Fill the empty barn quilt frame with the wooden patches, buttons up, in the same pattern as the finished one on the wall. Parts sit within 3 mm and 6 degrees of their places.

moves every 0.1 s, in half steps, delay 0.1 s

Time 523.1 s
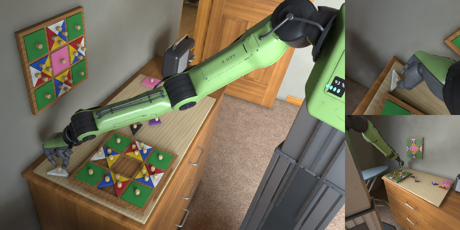C537 R430686414500600501407500536012t515527625i515566626m506543574r490540566e520615428

R500508500499498501500
hold
R500500500
R500500500
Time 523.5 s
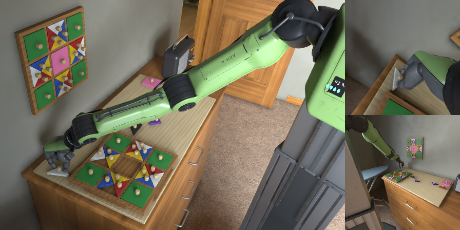C537 R430689414500600500406500534012t515527625i515566626m506543574r490540566e520615427

hold
hold
R500502500t500506500i500495500
hold
Rt500506500i500494500
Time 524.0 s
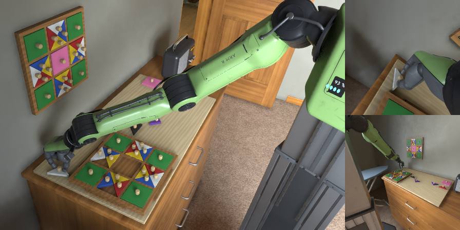C537 R430689414500600500406500534011t515528625i515565626m506543574r490540566e520615427

Rt500506500i501494500
Rt500505500i501494500
Rt500502499i500498499
Rt500502499i500497499m500500499r500500499
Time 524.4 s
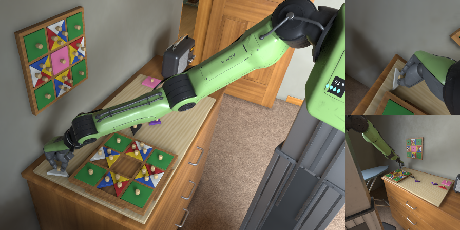C537 R430689414500600500406500534002t515534625i516560626m506544574r490540566e520615426

Rm500500498r500500498
R500492500
R501478499503502500500
R506454503504506501500
